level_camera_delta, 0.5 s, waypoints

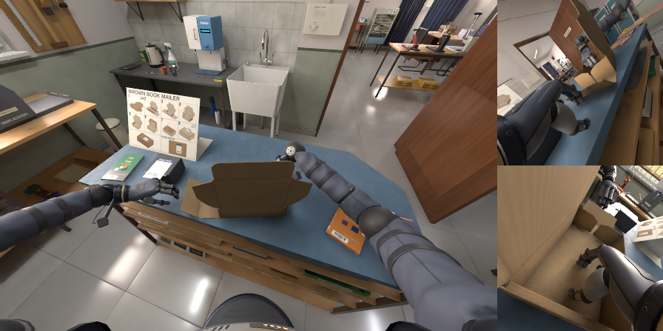R 56 571 388, -1 99 -16, -100 -2 -5, 52, tips 15 13 125, 24 80 125, 6 81 125, -10 40 66, -21 39 60. L -300 550 355, 50 84 20, -78 54 -31, 35, tips 15 -22 125, 23 -72 125, 6 -72 125, -10 -40 66, -22 -39 59. Base. Head 0 46. Camera 590, 0 72 70, 100 0 0

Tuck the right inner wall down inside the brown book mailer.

R501512499498500497505t501500499i500500500m499510503r500500499l500500500 L559491505501502495501t500500500i500500500m500500500r500500500l500500499 B500500500
